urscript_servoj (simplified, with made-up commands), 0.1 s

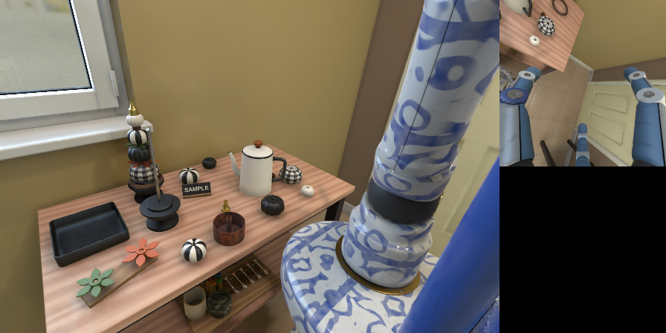R joints 81 -28 -14 126 38 65 -17, 165 -290 1154, 62 -35 -70, -13 -93 35, 136, tips 0 -77 148, 66 37 148, -66 37 148. Torso joints 468. Base. Camera -49 442 1258, 68 -56 -47, -62 -78 4
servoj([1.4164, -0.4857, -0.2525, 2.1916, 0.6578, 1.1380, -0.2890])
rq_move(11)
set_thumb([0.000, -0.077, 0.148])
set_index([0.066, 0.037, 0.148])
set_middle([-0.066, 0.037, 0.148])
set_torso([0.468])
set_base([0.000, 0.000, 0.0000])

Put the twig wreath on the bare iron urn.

servoj([1.3679, -0.3671, -0.1982, 2.1880, 0.6590, 1.0068, -0.3364])
rq_move(34)
set_thumb([0.000, -0.077, 0.147])
set_index([0.065, 0.037, 0.148])
set_middle([-0.065, 0.037, 0.148])
set_base([0.000, 0.000, -0.0001])
